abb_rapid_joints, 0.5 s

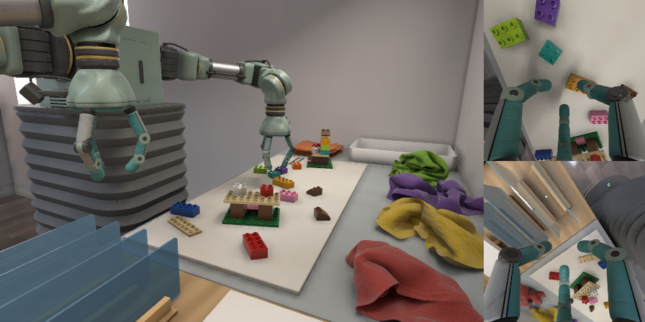R joints 87 63 -76 134 -126 123 99, 350 -281 190, 0 0 -100, -34 94 0, 47, tips 0 -31 146, 28 16 146, -27 16 147. L joints 81 58 -93 120 -130 100 58, 413 279 76, 0 0 -100, 90 45 0, 47, tips 0 31 147, 28 -16 146, -27 -16 147. Torso joints 361. Base. Camera 758 -608 317, -45 86 -24, 89 46 0
T_ROB_R: MoveAbsJ [86.7,63.3,-76.1,134.2,-126.1,122.9,98.6], vmax, fine, tool0;
T_ROB_R: g_MoveTo 47.0;
T_ROB_R: Set_thumb [0.0,-31.3,146.3];
T_ROB_R: Set_index [27.7,15.8,146.2];
T_ROB_R: Set_middle [-27.2,15.6,146.7];
T_ROB_L: MoveAbsJ [81.4,58.0,-93.0,120.1,-130.2,100.3,58.2], vmax, fine, tool0;
T_ROB_L: g_MoveTo 47.0;
T_ROB_L: Set_thumb [0.0,31.3,146.5];
T_ROB_L: Set_index [27.7,-15.7,146.4];
T_ROB_L: Set_middle [-27.1,-15.8,146.5];
Set_torso [361.5];
Set_base [0.0,0.0,0.0];

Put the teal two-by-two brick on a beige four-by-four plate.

T_ROB_R: MoveAbsJ [86.7,63.3,-76.2,134.2,-126.1,122.9,98.6], vmax, fine, tool0;
T_ROB_R: g_MoveTo 47.1;
T_ROB_R: Set_thumb [0.0,-31.4,146.3];
T_ROB_R: Set_index [27.1,15.7,146.3];
T_ROB_R: Set_middle [-26.8,15.4,146.3];
T_ROB_L: MoveAbsJ [75.7,67.0,-90.2,119.7,-131.1,97.3,71.5], vmax, fine, tool0;
T_ROB_L: g_MoveTo 47.1;
T_ROB_L: Set_thumb [0.0,30.9,146.5];
T_ROB_L: Set_index [27.7,-15.8,146.4];
T_ROB_L: Set_middle [-27.4,-15.9,146.3];
Set_base [0.0,-0.1,0.0];
